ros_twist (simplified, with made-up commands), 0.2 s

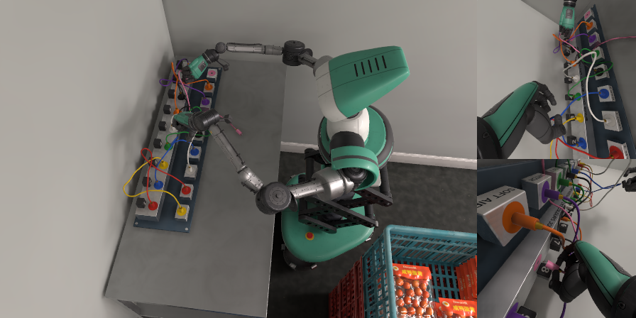R 756 -347 102, 88 -11 -46, 12 99 0, 1, tips 18 36 106, 18 58 108, 7 45 63, -10 43 56, -22 42 51. L 659 85 251, 38 20 -90, -49 87 -1, 11, tips 17 -29 106, 18 -65 108, 6 -44 74, -10 -40 66, -21 -39 59. Base. Camera 368 874 1412, 6 -51 -86, -100 -8 -2

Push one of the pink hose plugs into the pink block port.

right_twist: {linear: {x: 0.004, y: 0.001, z: -0.001}, angular: {x: 0.00, y: 0.00, z: 0.00}}
right_gripper: {position: 0.000}
right_thumb: {thumb_x: 0.000, thumb_y: 0.000, thumb_z: 0.000}
right_index: {index_x: 0.000, index_y: 0.000, index_z: 0.000}
right_middle: {middle_x: 0.000, middle_y: 0.000, middle_z: 0.000}
right_ring: {ring_x: 0.000, ring_y: 0.000, ring_z: 0.000}
right_little: {little_x: 0.000, little_y: 0.000, little_z: 0.000}
left_twist: {linear: {x: 0.000, y: 0.000, z: 0.000}, angular: {x: 0.00, y: 0.00, z: 0.00}}
left_gripper: {position: 0.011}
left_thumb: {thumb_x: 0.000, thumb_y: 0.000, thumb_z: 0.000}
left_index: {index_x: 0.000, index_y: 0.000, index_z: 0.000}
left_middle: {middle_x: 0.000, middle_y: 0.000, middle_z: 0.000}
left_ring: {ring_x: 0.000, ring_y: 0.000, ring_z: 0.000}
left_little: {little_x: 0.000, little_y: 0.000, little_z: 0.000}
cmd_vel: {linear: {x: 0.000, y: 0.000}, angular: {z: 0.00}}
